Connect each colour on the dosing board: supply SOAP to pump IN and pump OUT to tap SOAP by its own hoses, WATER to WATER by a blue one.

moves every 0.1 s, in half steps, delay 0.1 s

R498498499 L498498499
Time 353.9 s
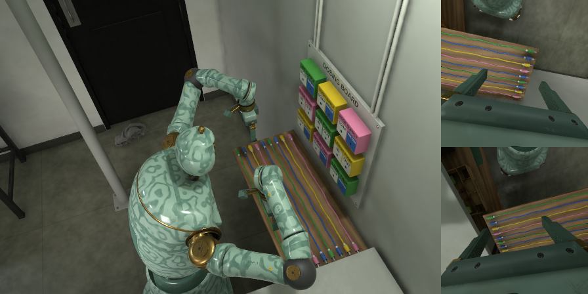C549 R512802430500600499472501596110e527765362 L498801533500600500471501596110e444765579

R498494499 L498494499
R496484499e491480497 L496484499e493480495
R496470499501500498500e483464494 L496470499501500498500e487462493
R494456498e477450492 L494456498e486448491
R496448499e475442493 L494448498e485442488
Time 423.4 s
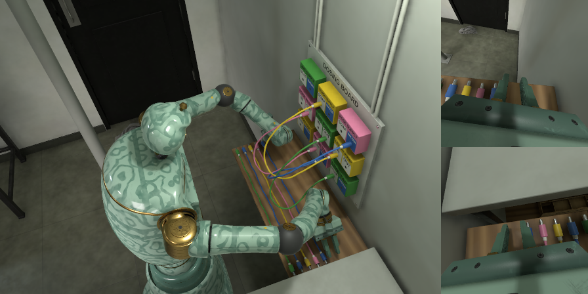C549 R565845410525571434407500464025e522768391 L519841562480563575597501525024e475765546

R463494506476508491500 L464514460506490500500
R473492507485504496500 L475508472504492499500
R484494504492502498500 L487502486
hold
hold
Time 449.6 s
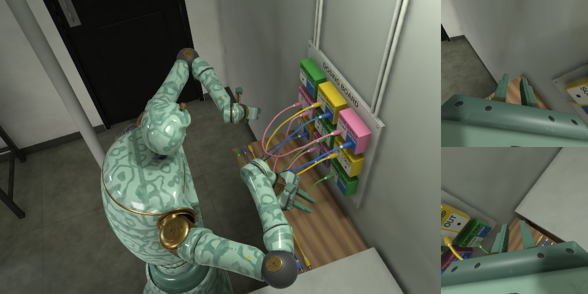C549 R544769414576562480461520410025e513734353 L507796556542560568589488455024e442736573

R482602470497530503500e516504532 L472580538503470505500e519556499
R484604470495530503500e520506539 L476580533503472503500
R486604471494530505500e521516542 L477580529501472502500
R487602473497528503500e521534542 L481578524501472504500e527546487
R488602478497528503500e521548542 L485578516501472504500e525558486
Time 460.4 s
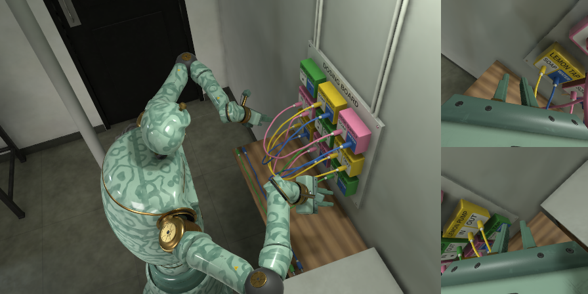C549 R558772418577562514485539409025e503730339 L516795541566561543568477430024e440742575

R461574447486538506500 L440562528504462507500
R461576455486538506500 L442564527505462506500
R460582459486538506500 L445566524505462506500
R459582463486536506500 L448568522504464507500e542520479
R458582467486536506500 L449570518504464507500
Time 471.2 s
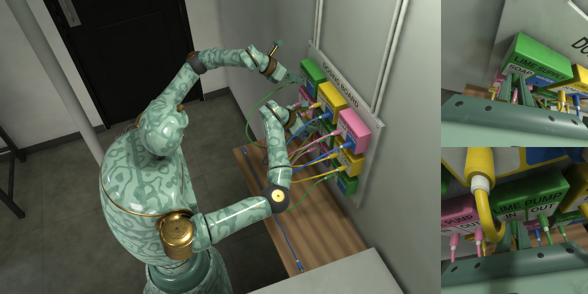C549 R558768498573565523530499405014e517757418 L549737531579560511531475408014e453735566

R506500502 L498500499
R504500501 L496500499
R504500501
hold
hold
R508500502 L498498499
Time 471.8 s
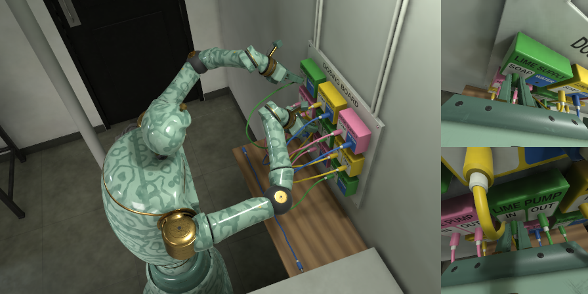C549 R558768498574563524531500405014e517757417 L549737531580559511531474408014e453735567

R513502504
R523502507
R531504509
R529504508
R523504507
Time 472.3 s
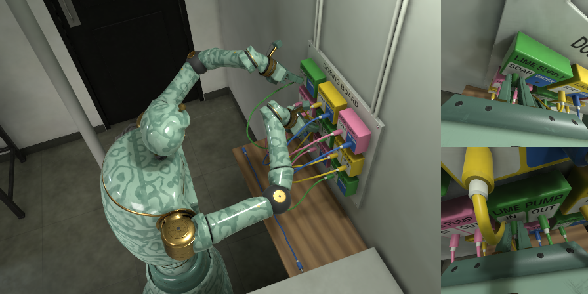C549 R559768499573564524532500405014e517757417 L548737531580559511532475409014e453735567

R512502503
R500500500
R496500499
hold
hold
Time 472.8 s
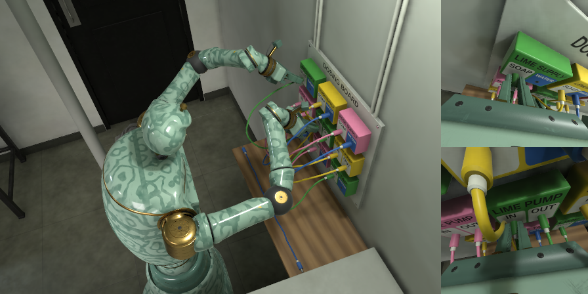C549 R559768499574563524531500405014e517758417 L548737531580560510531474408014e452735567

R500500500500500500510 L499498502501500498510
hold
L500500500
hold
hold
hold
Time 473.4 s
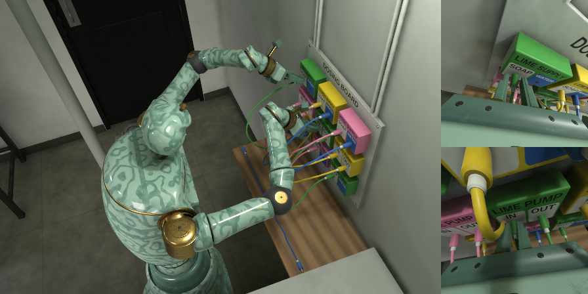C549 R559768499574563524531500405024e517758416 L548737531580559510531474408024e452735567

R500498500
R492492498 L492494498
R481484494 L480486496
R462470487501502502500 L466474496500496500500
R447454481505504504500 L456468500500492500500
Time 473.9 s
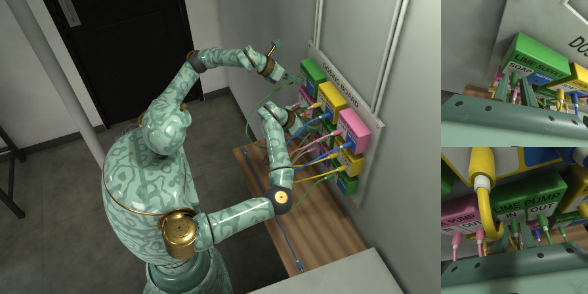C549 R557767498574563524531500405024e517757416 L547736531580559510531474408024e451734568

R434440475508504509500 L454470501502490501500
R425432472511506512500 L457476506503486503500
R422426469513508514500 L457484512503482503500
R425428464511512514500 L455494518503480503500
R427430456509514513500e491380460 L453510526505478504500
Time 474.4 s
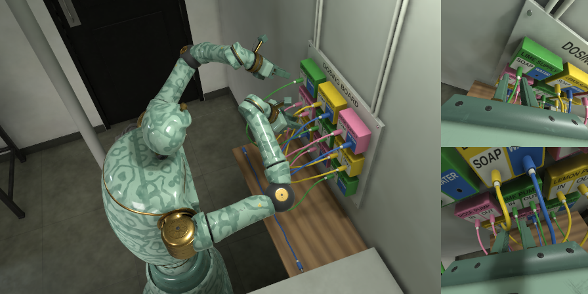C549 R538750491569567527525512404025e518742413 L534730533578559522542476413024e445727569

R429436444509518513500 L449524531505474504500
R440452426506522514500 L444544534505472504500
R451470411502526515500 L443564540505470506500
R464492402500528515500 L446576543503470505500
R471510398498528514500 L447584541503470505500
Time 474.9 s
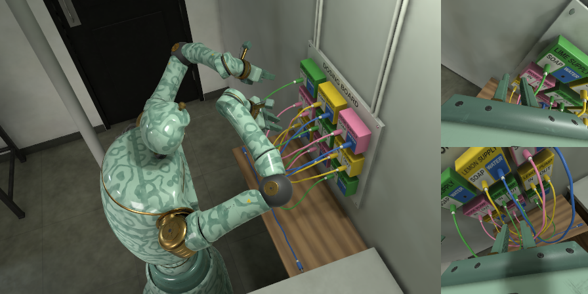C549 R523738475567572520508520402024e514718399 L521739541569560540561481423024e438727572

R476526395497528512500 L449588539502470507500
R483538395495530511500 L451588538502470507500
R490552399493530508500 L455590535501472504500
R494562407494528507500e492502441 L458590531501472504500
R497570412494530507500e498512449 L458588529501472504500
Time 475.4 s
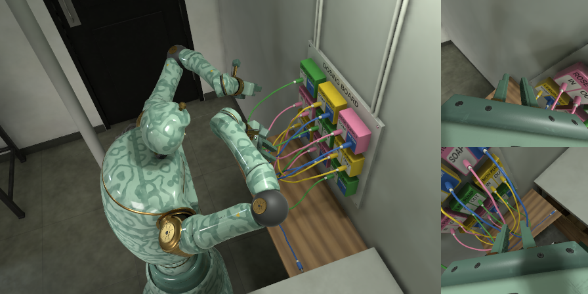C549 R518745448563578502481518403024e509708379 L508762552554561558580485442024e432733576

R501576417492530506500 L461588528503474503500
R507582427491530504500 L462586524503474503500
R509588434491530502500 L463588520501474502500
R513592441491530502500 L466588517501474502500e524514495
R513594448492530500500 L466588515501474502500e529516492
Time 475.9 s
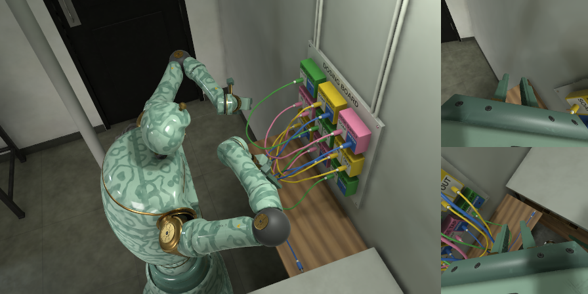C549 R519767427559579481456512411024e510713369 L498786559536561570592487463024e433740577

R514596452490528497500 L469584512501474502500
R511594455490526497500e525544515 L471582508501476502500
R510596457491526495500e528556517 L474582505503476503500
R510596457493526496500 L476580503501476502500
R512598460493526496500 L480578498501476504500
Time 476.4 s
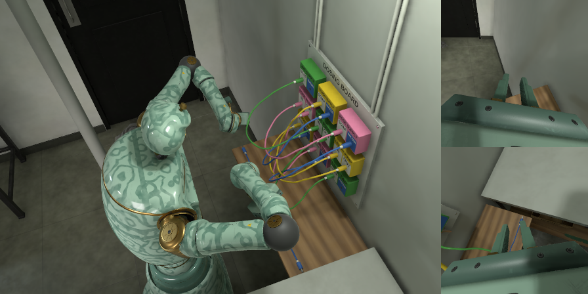C549 R523793414553575460434506425024e516725372 L490810563518560578598490486024e443746574

R511598464492526493500e524572519 L483576493501476504500
R513598468492526493500e521578523 L489572486501476504500
R519598472491526495500e515578521 L495568482501476504500
R525596478488526497500e511576526 L502564471498476506500
R529594486488528499500e507576533 L506558464496476507500
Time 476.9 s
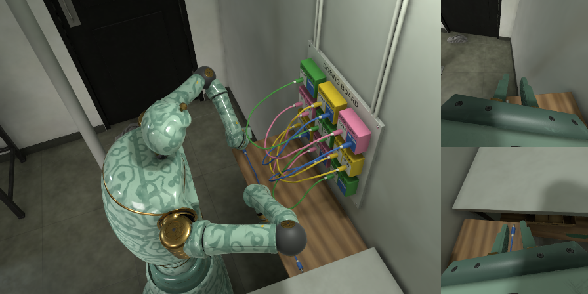C549 R528822403543568440417504445024e522748379 L487832560495558581599494510024e460757564

R533592495490530499500e503578534 L511552455496474507500
R535578502492528500500e498572535 L517540455496476505500
R529556506493522502500 L514528460497482503500
R519534508496514501500 L510516474497490503500
R508514507500506500500 L504506487498494501500
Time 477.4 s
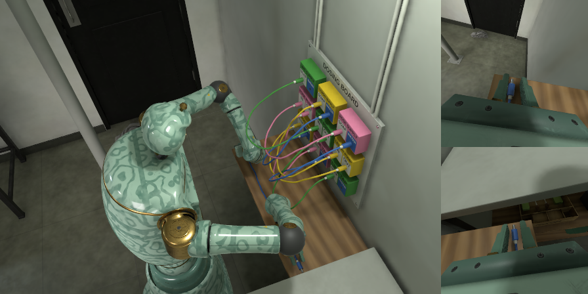C549 R536842402528561426406500465024e522763387 L490843550477559577595499530024e470764553

hold
hold
hold
hold
hold
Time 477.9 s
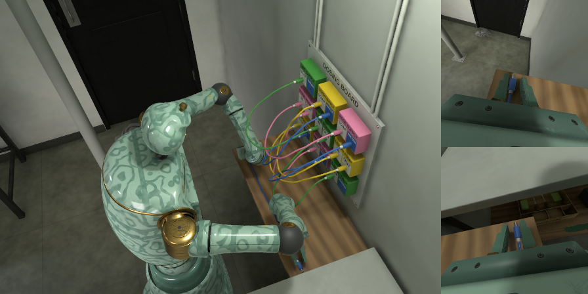C549 R537844403526561425405500467024e522765388 L491844548474560576595500532024e471765552

R498504499 L499504502500502500500
R498512499498500499500 L499510502
R498520501 L500518500
R499524502 L500524500
R500526500 L498526499
R498524499 L498524499
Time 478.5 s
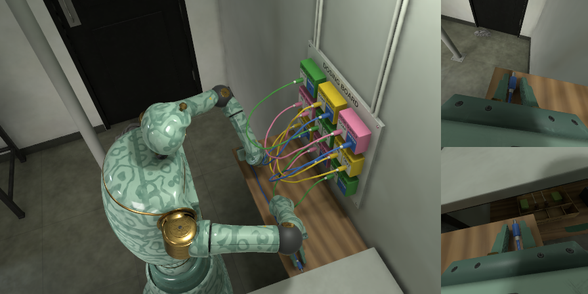C549 R537848403526560424405500468024e522768389 L491848548475560576595500532024e471768551

R498514499 L498516499
hold
hold
R500500500500500500476 L498500499500500500476
hold
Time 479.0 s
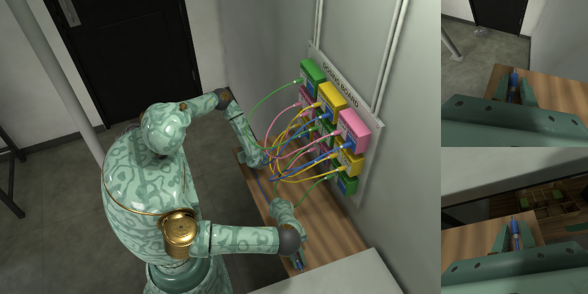C549 R537851403526560424405500467024e521771390 L491851548475560576595500532022e471771550

hold
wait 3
R498490501 L499490498
R497478503 L499478496
R490466507502496501500 L494460492496504499500
R482460511504492499500 L484448489495508496500
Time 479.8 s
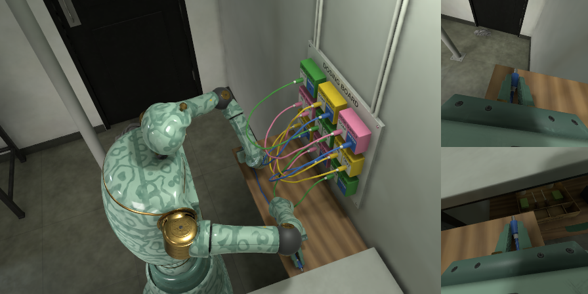C549 R537849403526560424405500467015e521769390 L490849548475560576595500531014e471769551

R475464516509484496500 L469440491492516493500
R470470518512474495500 L458436494488522492500
R472468519514468494500e502478478 L460426495481526492500e440448562
R478462519514468494500e502478471 L470412495479528494500e427446564
R489454518514468496500 L487400496478526496500e424444555
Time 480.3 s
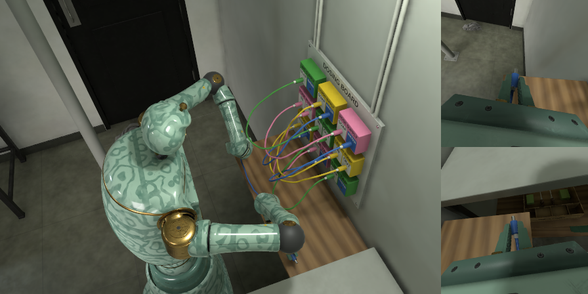C549 R530840408541565437413507450015e523761386 L483833546491569572599497515014e462755562

R497448516513468498500 L500394494479524500500
R509446513513470498500 L511394491482524503500
R515444513513472498500 L517392486484524504500
R519442512513472500500 L518392480486524504500
R526438512513472500500 L517390476486526504500
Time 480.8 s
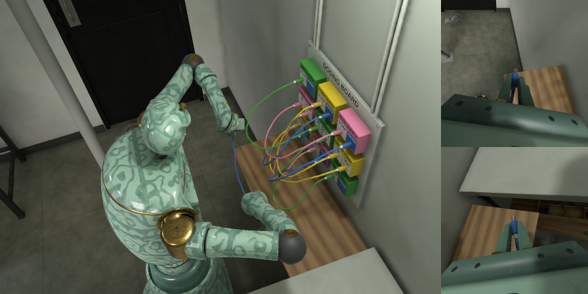C549 R531825413559572463433517428015e521752371 L483802543508583556599497490014e443737573

R530438511513472498500 L515390469491526502500
R530440511513470498500 L510394465494526498500
R532442511513470498500 L509394461497528497500
R532442511513472498500 L506392458499528496500e490448483
R529444515511472497500 L508394457502528494500
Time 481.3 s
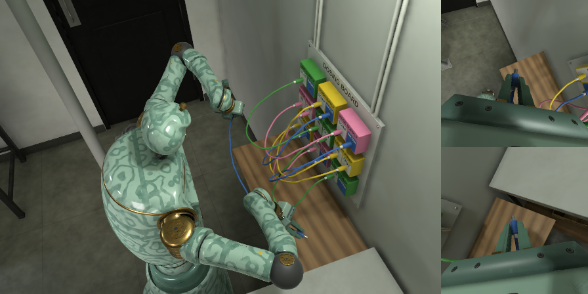C549 R539809416566574488454527415015e515749352 L486773533521586546594495465014e437722570

R530446517511472497500 L511396453505530491500
R532452520512470495500 L522398454505530489500e492442471
R533456522510470493500 L534400456506530487500
R534466527511470491500 L553408461506532485500
R536476533511470491500 L572418469505532483500
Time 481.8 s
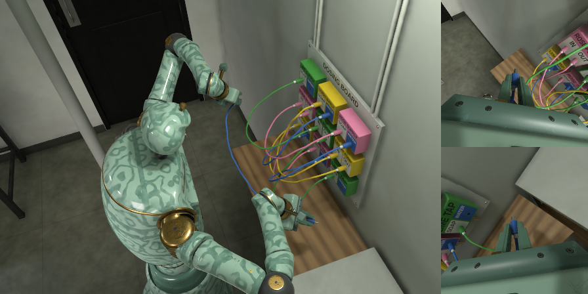C549 R547797421568572510476536410015e509748343 L491748522539582542582490443014e437711564

R536486542510470488500 L591434474506534481500
R536494548510470486500 L604450480506534479500
R534504554510472486500 L614472487504534478500
R533510559510474488500 L619490491502534478500
R531514565510476488500 L618506497500534477500
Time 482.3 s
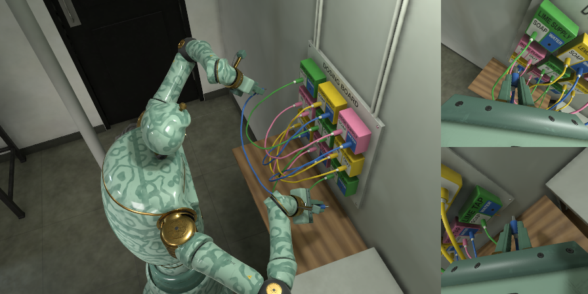C549 R557794433569562537507545411015e509753342 L518732515565571528555482419014e454722561

R530516563512478489500 L612518501500532479500
R527518556509482492500 L597522503499526481500
R526516545506486493500 L578520504498520485500e531584492
R523510529 L553514505499512489500
R517504513502496499500 L529508506
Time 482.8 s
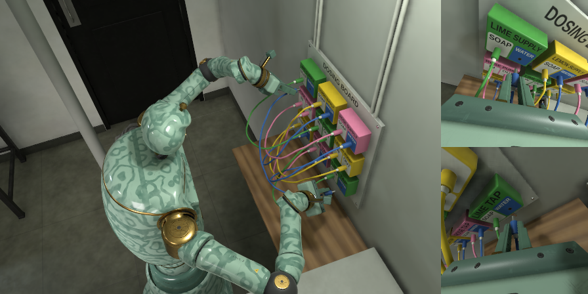C549 R565798447567554552525549417015e513758348 L542736515578561511532475409014e464742559

L510502503
hold
R498502501
hold
L500500500
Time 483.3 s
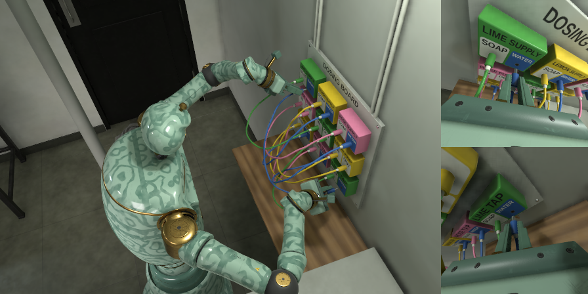C549 R567798449566553553527550418015e514758350 L546737516580559510530475408014e465745559

hold
R501500498 L501500498
R504502499e501492502 L504502499
R510502503 L509502498499500502500
R515498504 L514500502
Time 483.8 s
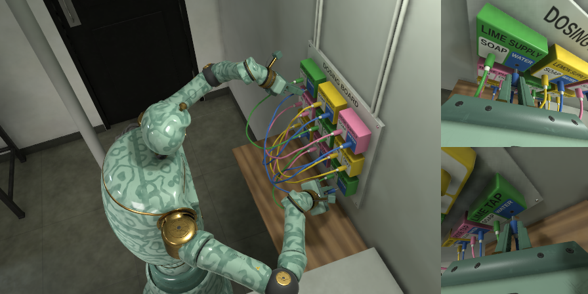C549 R568799449566553553527550418015e514757350 L548738515580560510530475408014e466745558

R517498505 L517498505
R519498508 L519498506
R515500506 L515498506
L510500503
hold
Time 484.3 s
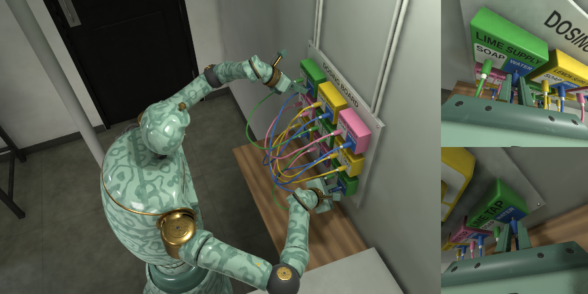C549 R572799451566553553527550417015e515757353 L551738517579560510530475408014e468746557

hold
R513500504 L513500504
R523500507 L521500506
R528500510 L527502508
R528502510 L531502509
R528502510 L529504508
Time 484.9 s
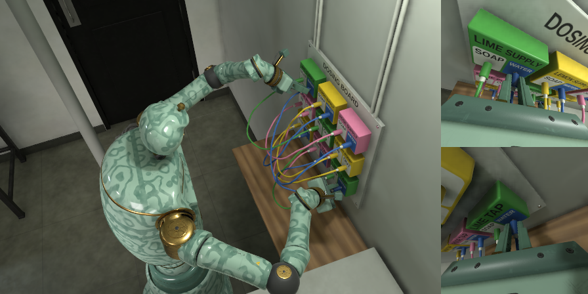C549 R573799451565554553527550417015e516757354 L552738517579561510531475408014e468746556

R519502507 L519502506
R508500502 L510500503
R499498498 L498500499
R497498497 L496500499
hold
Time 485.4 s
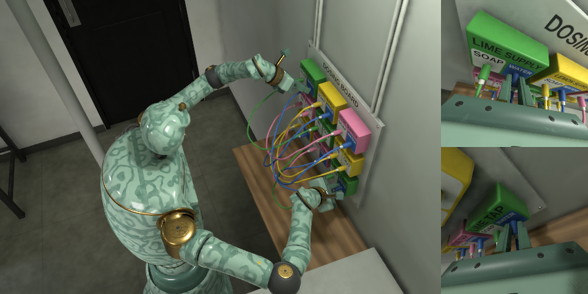C549 R574799451565553554527550418015e516757354 L553738517579560510530475408014e468746556

hold
R498498499500500500510 L498498499500500500510
hold
hold
hold
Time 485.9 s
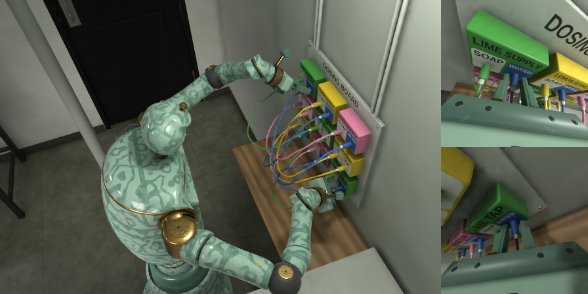C549 R574799451565553554527550418025e516757354 L553738517579560509530475408024e468746556

R496498499 L498498499
R492494493 L490492499
R484486485 L478484498
R467470472501502498500 L462470495
R455460456501504496500 L448458493
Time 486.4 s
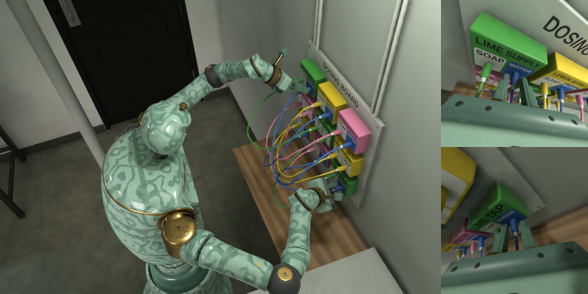C549 R572798450566553554527550418025e515756352 L551736517579560510530475408024e467745557

R452456442499506496500 L440454491
R456458435497508495500 L440454493
R465466440497508495500 L445458495
R473476444497506497500 L454464495
R480480448498500501500 L462474493
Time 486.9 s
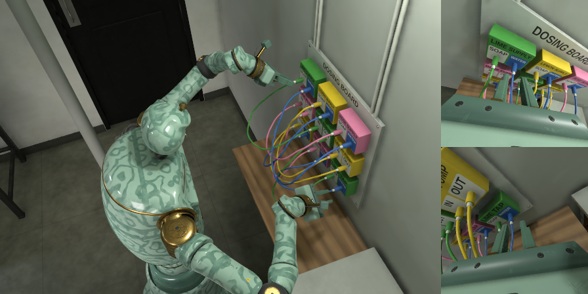C549 R561787435571551549524548416025e506753337 L536725515580560509530474408024e461735560

R485482452500494506500 L470480495
R491486460502490507500 L478486498
R496488472503490505500 L486490498
R500494485
hold
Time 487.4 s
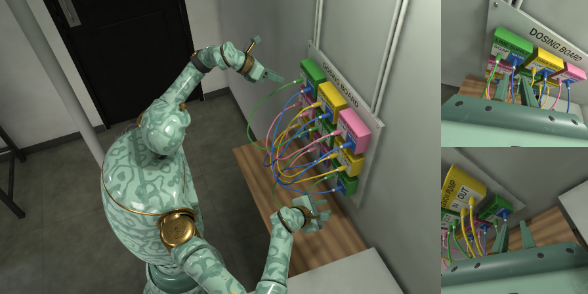C549 R558783423566553553527550417025e494751326 L529720514580560509530474408024e458730561

hold
hold
hold
hold
R494488500500500500503 L499500502500500500503
R487474500498504499500 L501500504
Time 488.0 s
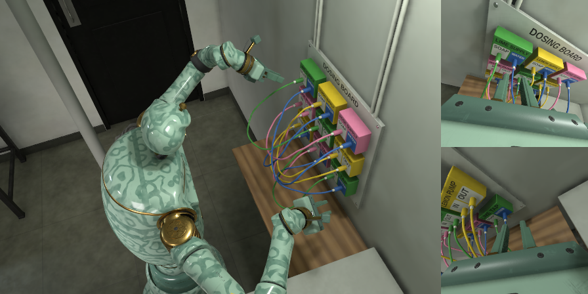C549 R558782423566553553527550417028e494750326 L529720514579560509530474408027e458730561

R474450503494506498500 L500502506
R465428505492508498500 L501504511502498499500
R459416505492508498500 L500504513
R455408506492506500500 L502504513502498501500
R452408509493502502500e504442516 L504504514
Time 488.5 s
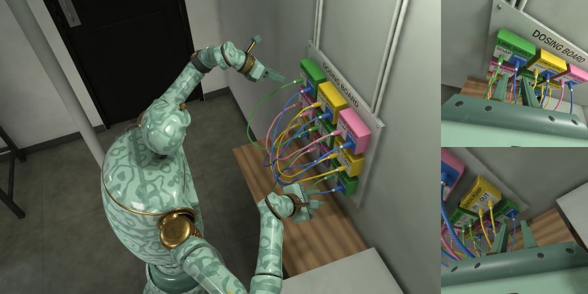C549 R549763424570555545522544413028e496743328 L530721517579560511531476408027e457731562

R449412517495498503500 L504504514500498500500
R446412528495496503500 L504504516502498499500
R445418538497494503500 L502504515502498499500
R447430553497492503500 L504506516502498501500
R449442568499490504500 L504506516
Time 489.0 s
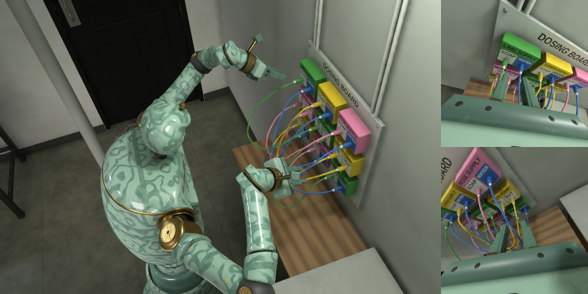C549 R536743431568558546524542412028e497730334 L531722521579559513532477408027e456733563

R451456582499490504500 L504506516500498500500
R457468592499492502500e520434581 L504504516501498498500
R464480596498492501500e519442587 L502504515502498499500
R471490600498492499500e518452595 L502504513
R482504599496494499500 L504506514
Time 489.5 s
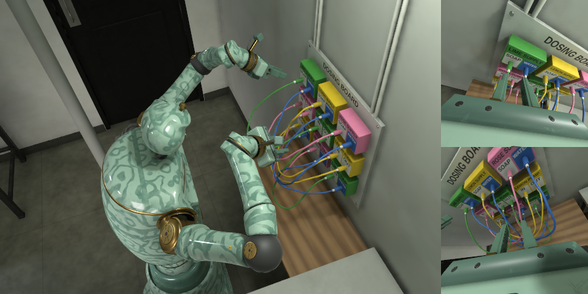C549 R525734457562561549530540413028e504710359 L532724525579559515534478409027e456735565

R492516598496496499500 L504506514
R509530592495498496500 L504510514
R526542583495500494500 L507510512499502498500
R546552570493502494500 L512512510
R560558559494504492500 L512514508498502499500
